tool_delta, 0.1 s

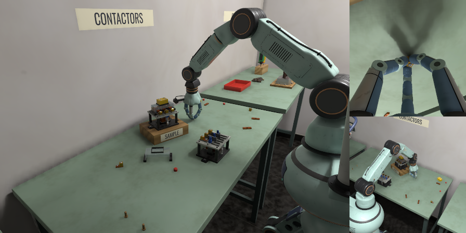R 83 487 1090, 3 99 14, 23 -14 96, 7, tips 0 -7 145, 11 5 146, -13 7 146. Base. Camera 512, -1 41 91, 100 3 0

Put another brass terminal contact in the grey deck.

R496497480500500498493t500507496i488494494m512494494 B500500500
